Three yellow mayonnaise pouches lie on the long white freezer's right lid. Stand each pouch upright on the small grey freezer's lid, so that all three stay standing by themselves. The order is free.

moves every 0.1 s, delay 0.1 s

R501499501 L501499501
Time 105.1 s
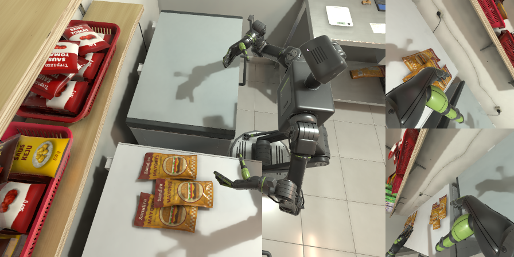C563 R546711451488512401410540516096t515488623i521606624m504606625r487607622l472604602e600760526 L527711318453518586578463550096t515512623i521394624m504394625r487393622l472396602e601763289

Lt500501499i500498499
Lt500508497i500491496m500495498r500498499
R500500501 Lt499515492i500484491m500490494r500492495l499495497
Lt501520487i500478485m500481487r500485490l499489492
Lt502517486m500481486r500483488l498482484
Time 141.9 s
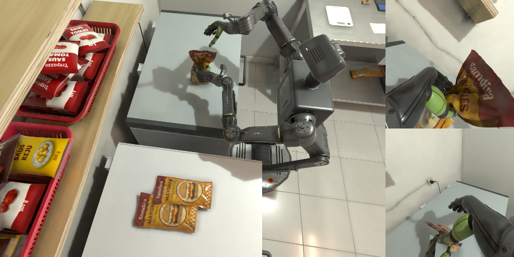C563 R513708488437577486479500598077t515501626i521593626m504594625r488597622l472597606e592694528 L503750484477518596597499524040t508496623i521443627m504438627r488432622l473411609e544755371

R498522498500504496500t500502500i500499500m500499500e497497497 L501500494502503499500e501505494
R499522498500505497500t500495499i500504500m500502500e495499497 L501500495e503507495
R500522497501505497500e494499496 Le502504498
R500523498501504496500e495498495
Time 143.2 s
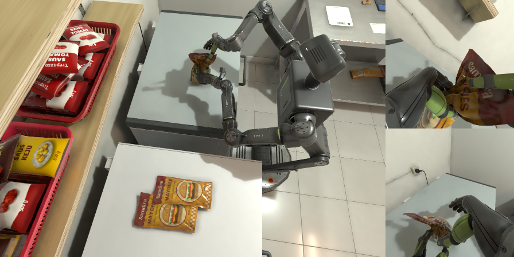C563 R512731487446584497493500600083t515498625i521596626m504596625r488597622l472597606e586693523 L503751482480516597598498521040t508496623i522443627m504438627r488432622l473411609e545758367

Rt500511500i500490500m500488500r500488500l501491503
Rt500511500i500491500m500490500r500490500l500491501
Rt500503500i500497500m500495500r500495500l500494500
Rt500503500i500497500m500497500r500497500l500496500
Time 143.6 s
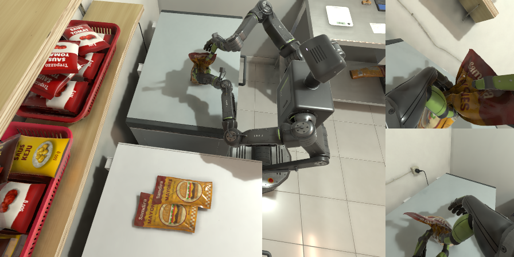C563 R512731487446584497493500600061t515509625i521586626m504584625r488584622l473587609e586693523 L503751482480516597598498521040t508496623i522443627m504438627r488432622l473411609e545758367

Rt500503500i500497500
hold
Ri500500499m500498500r500496500l500495500
Rt500508499i500497499m500496499r500495500
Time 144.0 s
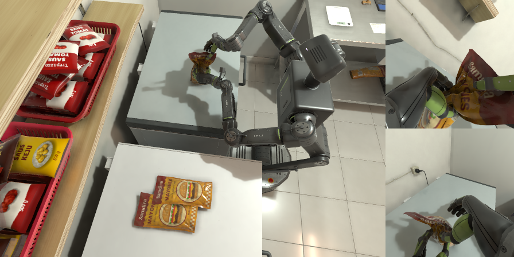C563 R512731487446584497493500600053t515513625i521582626m504581625r488581622l473583609e586693523 L503751482480516597598498521040t508496623i522443627m504438627r488432622l473411609e545758367

Rt500502500i500498500m500499500r500495500l500495500 L501500499500501500500l500499500
Rt500499500i500499500m500501500r500503500l500504500 Lt507482500i499504498m500501498r500499500l500502500
Rt500496500 L501499498500500500500t507484501i500491500m499493499r500495500l500508501
Rt500497500l500504500 Lt506485501i499489498m500488499r499493500l499509500
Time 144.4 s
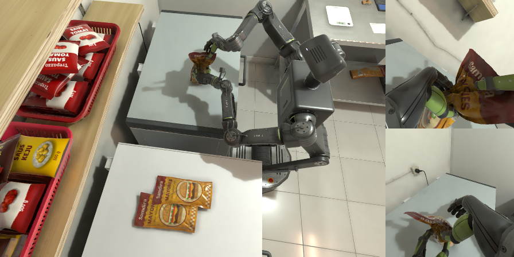C563 R512731487446584497493500600050t515515624i521580625m504579625r488578622l473581609e586693523 L503751483481516597598498520042t509496624i521440628m504437626r488431622l473412609e545758367

Rt500499500 Lt506485501i500486498m500490499r499494500
Lt507483500i499492496m500494498
Lt506493501i500508498m500502499r500505499l500503500
Lt505487500i500519498m500508499r500515499l501514500
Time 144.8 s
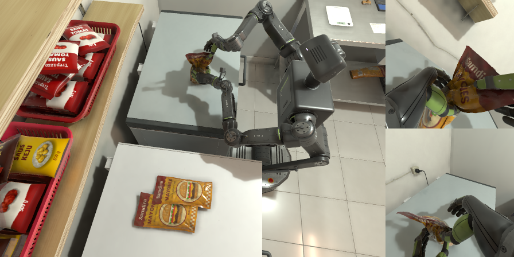C563 R512731487446584497493500600052t515513624i521580625m504580625r488581622l473583609e586693523 L503751482480516597598499520057t512492624i521420625m504422626r487421622l472420609e545758367

Rt500501500 Lt504476497i500525497m500512498r500504499
Lt505462493i499527494m500512497r500505499
Lt505463493r500505499
Lt505475496i500511497m500503499r500503500l500497500
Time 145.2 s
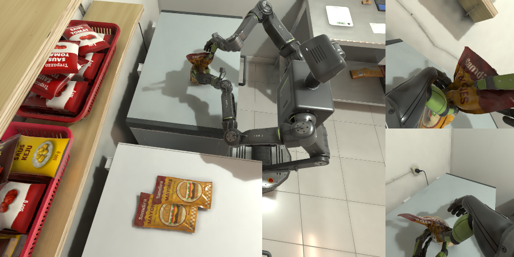C563 R512731487446584497493500600052t515513624i521580625m504580625r488581622l473583609e586693523 L503751482480516597598499520037t511484624i521435625m504430625r488426621l473434609e545758367

Rt500501500 Lt504494500i500494500m500494500r500496500l500489500
Lt504505501i501484500m500489501r500492500l500487500
Lt504504500i500487499m499490500r500493500l500488500
Li500493499m499494500r500496500l500492500
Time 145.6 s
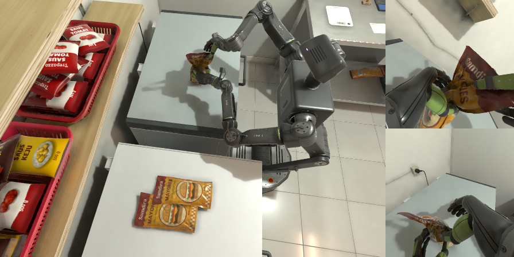C563 R512731487446584497493500600052t515513624i521580625m504580625r488581622l473583609e586693523 L503751482480516597598499520056t512492624i521420626m504421625r488419622l473423609e545758367

Lt505499500i500493499m499492499r499493500l500491500
R501499499 Lt505498501i500493500m500492500r499493499l501495500
Lt505498501r499494499
Lt504495501m500497500l500497499
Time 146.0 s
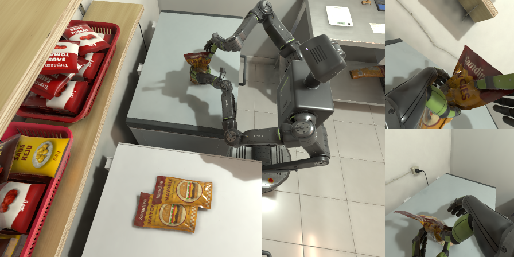C563 R512731487446584497493500600052t515513624i521580625m504580625r488581622l473583609e586693523 L503751482480516597598499520073t514497624i521409625m504410625r487411621l473413610e545758367

Lt501493501i500504501m500501500r500506500l499501500
Lt500486500i500509501m500505500
Lt500479499i500513500m500507500r500507501
Lt501472497i500515500m500508500
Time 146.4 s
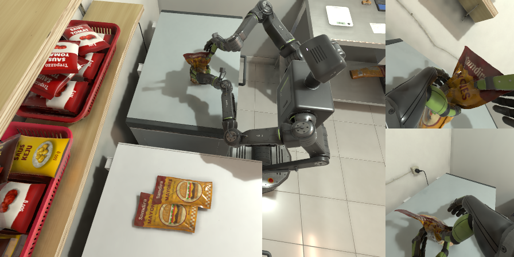C563 R512731487446584497493500600052t515513624i521580625m504580625r488581622l473583609e586693523 L503751482481516597598498520068t515494625i521412626m504411625r487412621l472414609e545758367

Lt502476497
Lt501488499i500505500m500502500r500501500l500498499
Lt501505501i500496500m500496500r500496500l500494499
Lt500514501i500491500m500493500r500493500l500492498
